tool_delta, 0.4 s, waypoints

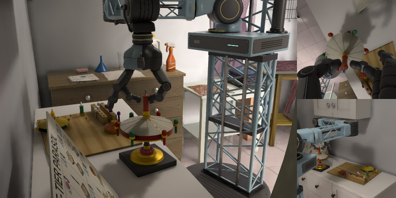R -19 274 848, 0 100 0, -100 0 10, 21, tips 0 -26 158, 30 100 174, 0 19 159, -30 99 174. Base. Camera 1283, -1 30 95, 100 2 0

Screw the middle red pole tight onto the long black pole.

R502500500500501424505t500500499i500523484m500504501r500523485 B500500500
